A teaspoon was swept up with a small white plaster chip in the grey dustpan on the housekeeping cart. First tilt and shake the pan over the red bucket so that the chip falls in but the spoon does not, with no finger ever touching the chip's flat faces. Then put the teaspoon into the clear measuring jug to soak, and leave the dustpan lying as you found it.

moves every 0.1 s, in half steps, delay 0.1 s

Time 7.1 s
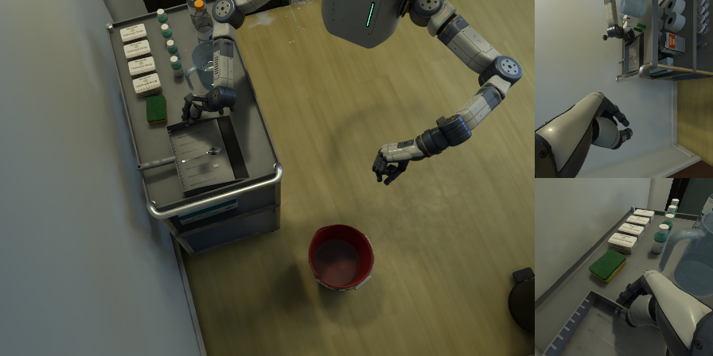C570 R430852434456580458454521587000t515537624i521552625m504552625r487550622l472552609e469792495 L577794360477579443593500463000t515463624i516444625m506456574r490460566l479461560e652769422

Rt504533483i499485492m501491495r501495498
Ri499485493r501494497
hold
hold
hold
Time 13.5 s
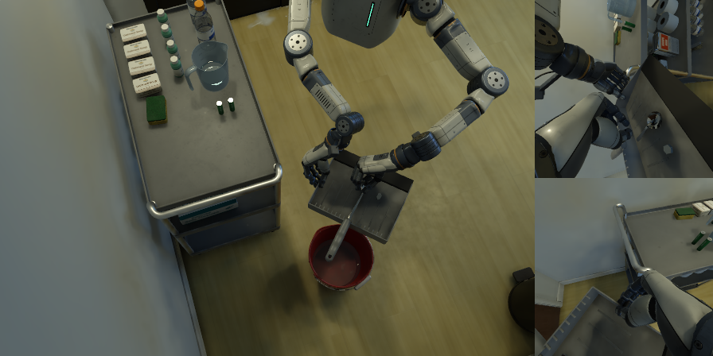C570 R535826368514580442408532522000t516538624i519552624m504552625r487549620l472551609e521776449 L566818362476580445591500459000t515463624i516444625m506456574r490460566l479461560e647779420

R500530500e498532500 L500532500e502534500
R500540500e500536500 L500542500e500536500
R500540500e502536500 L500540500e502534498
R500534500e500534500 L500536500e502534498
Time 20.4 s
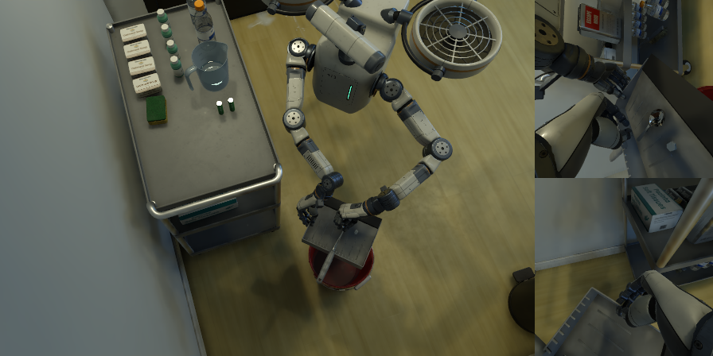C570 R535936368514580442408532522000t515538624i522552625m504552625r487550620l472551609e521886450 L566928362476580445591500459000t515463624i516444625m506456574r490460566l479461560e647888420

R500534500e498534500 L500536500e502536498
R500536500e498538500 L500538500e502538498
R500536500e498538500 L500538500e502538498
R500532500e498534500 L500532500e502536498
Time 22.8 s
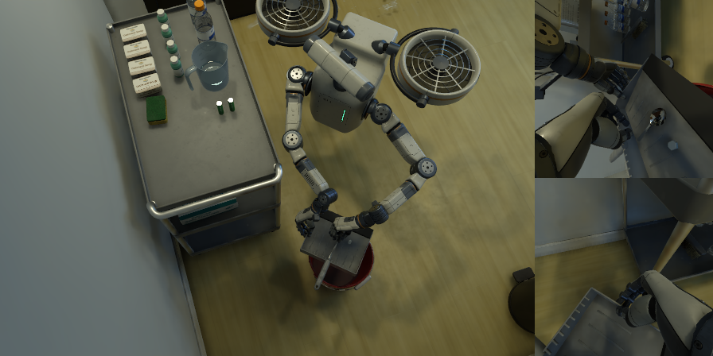C570 R536978368514580442408532522000t515538624i522552625m505553625r488550621l472551609e521927449 L566970362476580445591500459000t515463624i516444625m506456574r490460566l479461560e647930420

hold
hold
hold
L497510492504502500500
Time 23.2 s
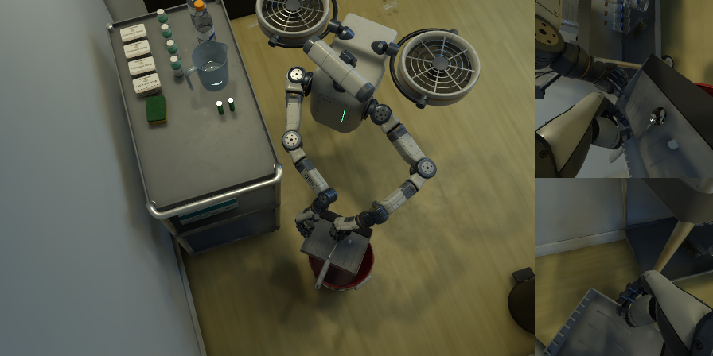C570 R535978368514580442408532522000t515538624i522552625m505553625r488550621l472551609e520927449 L566970362476580445591500459000t515463624i516444625m506456574r490460566l479461560e647930420

R500500500 L494520487508502497500
Rt503532484m500489494r500495497 L494528481509502495500
L493532477511504495500
L492534479511504495500
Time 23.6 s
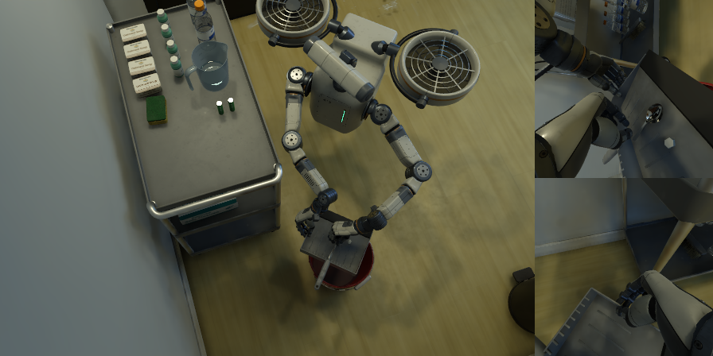C570 R535978368514580442408532522000t515538624i522552625m503552625r488550620l472551609e520927449 L565976358477585452590500457000t515463624i516444625m506456574r490460566l479461560e640933416

L492530485508502495500
L497526490
L500522496
L500522498500500500500
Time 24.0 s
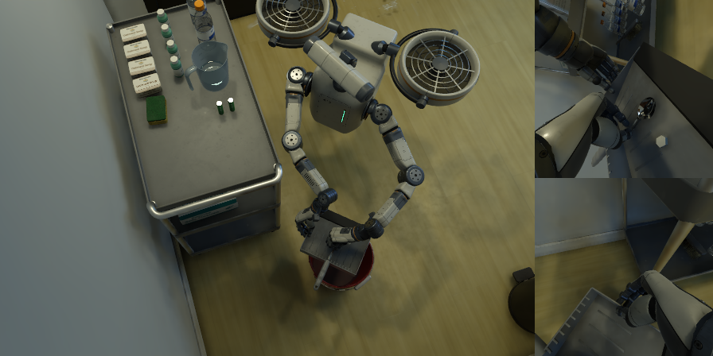C570 R535978368514580442408532522000t515538624i522552625m503553625r488550620l472551609e520927449 L564982356478587455590500456000t515463624i516444625m506456574r490460566l479461560e636935414

L500520500
L500512500
Lt500499500
hold
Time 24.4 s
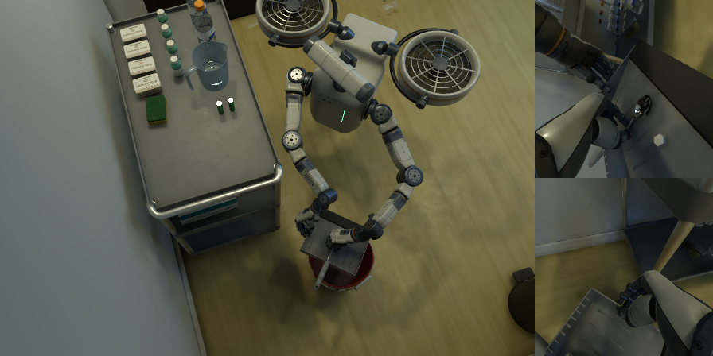C570 R535978368514580442408531522000t515538624i522552625m503553625r487551620l472551609e521927449 L564984356478587455590500456000t515463624i516444625m506456574r490460566l479461560e635936414

hold
R493494493494500497500 L493498493496500500500t501494498i501505498r500500499
R484490484490502499500 L484492484492500503500t502482493i503518493m500500497r500500497l500500498
R473486475486502502500r501496498 L473486473486502504500t504471486i505528485
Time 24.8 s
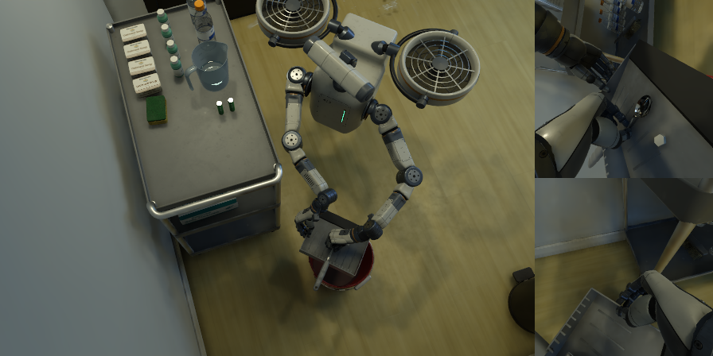C570 R534977367513579439407531521000t515538624i522552625m503553625r487551620l472551609e520927449 L562983354477585453590500456000t514460623i517446625m506456574r490460565l479461559e634936414

R466482470480502502500 L466484466482502504500t505470484i506529483m500500497r500500497l501500497
R462482466478504502500 L462480462481502506500t505476487i504523486m500500497r500500497
R464484468480504502500 L463480462481502506500t508481491i503518490m500500497r500500497l501499497
R471488473484502500500 L471484471484502504500t506510507i497487508m500500504r500500504l500500503
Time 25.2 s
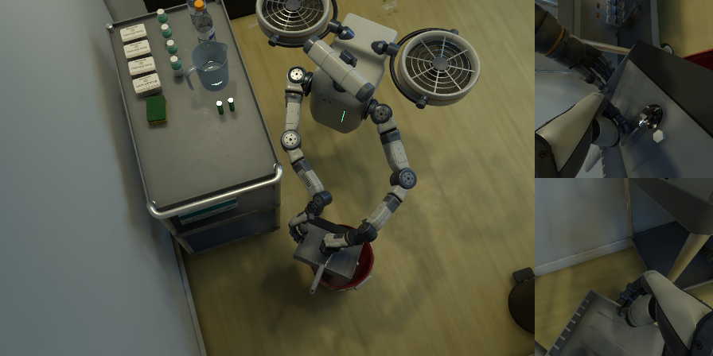C570 R526973359508570429407530519000t514538624i522552625m503553625r488552620l472551609e519927449 L554979345473577442589497455000t509448618i519461618m506456570r490460561l479461556e627936411

R478490482488502499500 L480488480488502503500
R489494491 L489492489t507508504i498491504
Lt509491497i502508496m500500499r500499499l500500499
R502498500 Lt510478490i504520489m500500497r500500497l500500497
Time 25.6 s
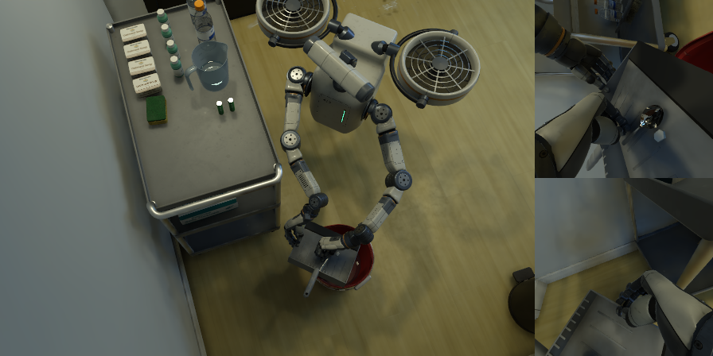C570 R523972357507566425406530518000t514538624i522551625m503554625r488552621l472551609e519927450 L551977343471574439589496454000t509451621i519457622m506456574r490460566l479461559e624936411

L500502500t510473485i504524484m500500497
Rt505532484m502487493 Lt507484492i502514492m500500497r500500497l501499497
Lt506493498i501504498m500500497r500500497
Lt506501502i501496501m500500498l500500498
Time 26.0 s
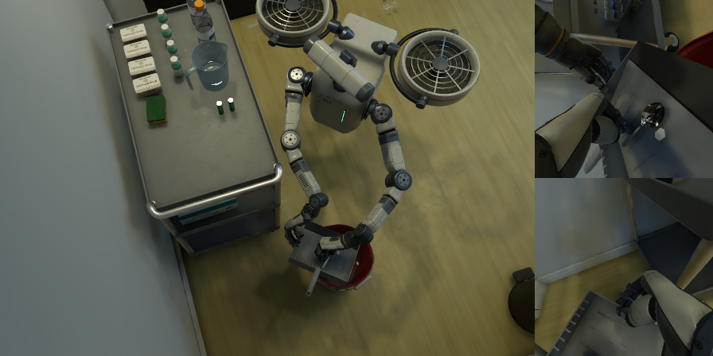C570 R523972357507566425406530518000t514538624i522551625m505553625r488553621l472551609e519927450 L551977342472574439589496454000t509448620i519461620m506455571r491460561l479460555e624936411

L502492502t506502502i501495501l500500499
L505482506498500502500t505509504i500488503m500501501r499500502l500500502
L509482505494498505500t504517504i499482504m500500502l500501503
L512492503493496507500t503519504i499480504m500500502r500500502
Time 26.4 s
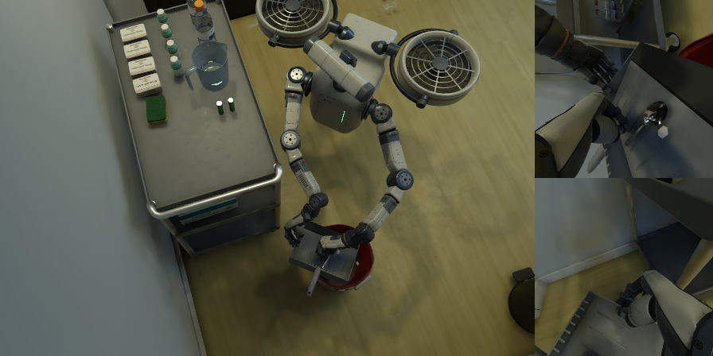C570 R523972357507566425406531518000t514538624i522551625m506553625r488553621l472551609e519927450 L552975343471572437589497455000t508452622i519454621m506455571r490460562l479461556e627936411

L514498502491494509500m500501503r500500502l500501502
L514500502489494509500t502507501r500500502
L514502502489496509500i499499501r500500502l500500502
Rt506532483 L512500503491496509500t502500500
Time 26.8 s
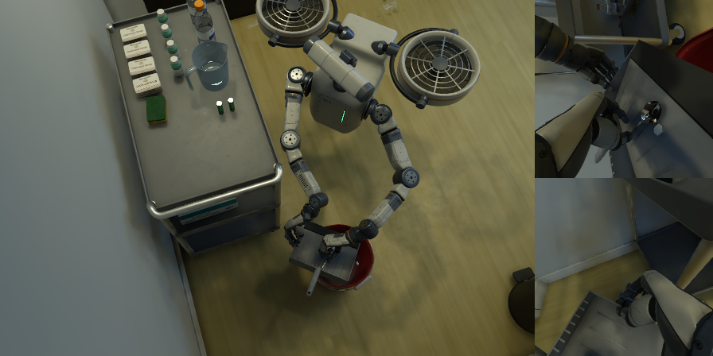C570 R523972357507566425407531518000t514538624i522551625m506553625r488553621l472551609e519927450 L555974344469565431591499458006t513468625i518438625m506456574r490460565l478462559e633938415

L508500501i498500500r500499501
L504500502498500502500
Lt501500499i499500500
hold
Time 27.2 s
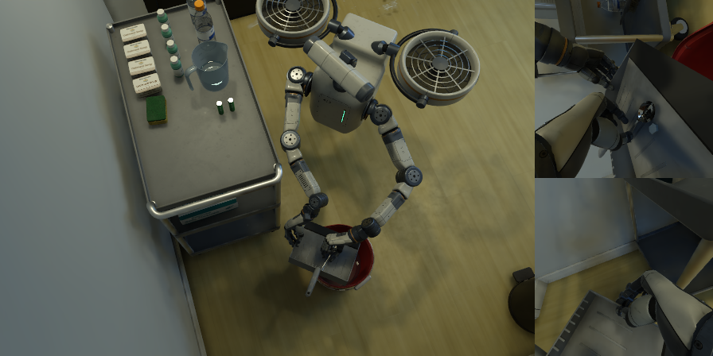C570 R523972357507566425407531518000t515539624i522551625m506553625r488553621l472551609e519927450 L556974344468562429591501459006t514468625i517438625m506456574r490460566l478461560e635939416

Lt501498500i499498501
Lt501495500i499503500
hold
Lt500496500i500505500
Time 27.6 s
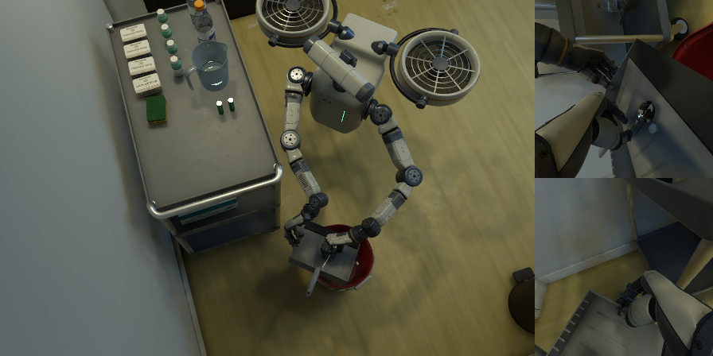C570 R523972357507566425407531518000t515539624i522551625m506553625r488553621l472551609e519927450 L556974344468563429591501459000t515464625i516440625m506456574r490459566l478461560e635939416

Li501504500
Lt500496499i500503499
Lt501489497i501509497m500500498r500500498l501499498
Lt500501500i500501501m499500500r500501500l501500500
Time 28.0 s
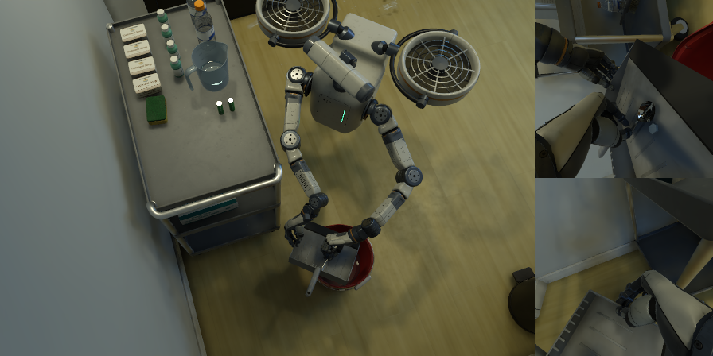C570 R523972357507566425407531518000t515539624i522551625m506553625r488553621l472551609e519927450 L556974344468563429591501459000t515458624i516446624m506456574r490459565l479461559e635939416

Li500499501m500500501r500500501
Lm500500501l500500501
Lt500501500
hold
L498504496498500498500
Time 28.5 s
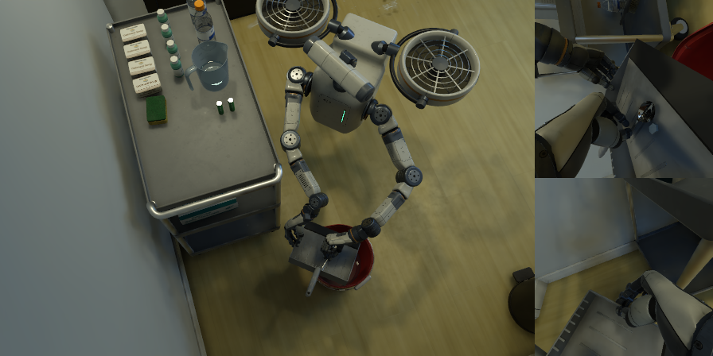C570 R523972357507566425407531518000t515539624i522551625m506553625r488553621l472551609e519927450 L556974344468563429591501459000t515462624i516445625m506456574r490460566l479461560e635939416

L497512494498504498500
Rt507532484m499487493 L497518492498506498500
L495520492498506496500
L497516494
